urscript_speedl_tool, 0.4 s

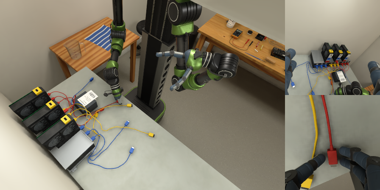R -95 1056 650, 6 100 3, -42 0 91, 25, tips 0 -21 145, 12 20 146, -12 20 147. L 134 509 461, -91 29 -29, -38 -34 86, 126, tips 0 75 145, 12 -74 147, -12 -74 147. Base. Camera 1934, 6 83 55, 100 -7 0

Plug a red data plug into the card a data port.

speedl(in_tool([0.000, 0.000, 0.000, 0.00, 0.00, 0.00]), a=5) # right
rq_move(224) # right
set_thumb([0.000, 0.010, 0.000]) # right
set_index([0.000, -0.021, 0.002]) # right
set_middle([0.000, -0.011, 0.000]) # right
speedl(in_tool([0.000, 0.000, 0.000, 0.00, 0.00, 0.00]), a=5) # left
rq_move(0) # left
set_thumb([0.000, 0.000, 0.000]) # left
set_index([0.000, 0.000, 0.000]) # left
set_middle([0.000, 0.000, 0.000]) # left
set_base([0.000, 0.000, 0.000])
